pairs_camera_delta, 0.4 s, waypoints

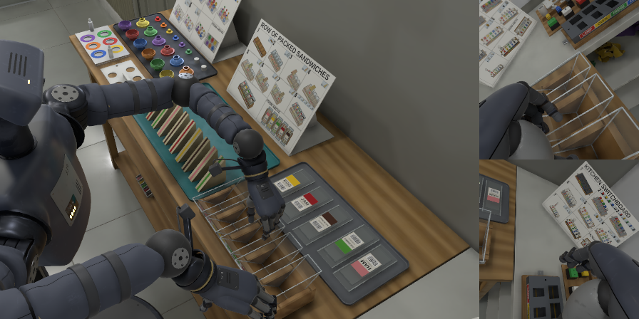R -6 270 875, 0 71 71, 100 0 1, 96, tips 15 -12 123, 21 106 124, 4 106 125, -13 107 122, -28 104 102. L 48 174 1207, -7 74 67, -51 -60 61, 31, tips 15 -13 125, 15 -75 126, 6 -43 74, -10 -40 66, -21 -39 59. Base. Camera 1111, 0 -71 -71

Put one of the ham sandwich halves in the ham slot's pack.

R: position x=+0 y=+0 z=+0 rotation rx=-0.1 ry=+0.0 rz=+0.0 | L: position x=-62 y=-75 z=+81 rotation rx=+4.8 ry=+5.4 rz=-5.0 grip=-10 thumb thumb_x=+0 thumb_y=-8 thumb_z=-1 index index_x=+0 index_y=+6 index_z=-1 ring ring_x=+0 ring_y=+0 ring_z=-1 little little_x=+0 little_y=+0 little_z=+0
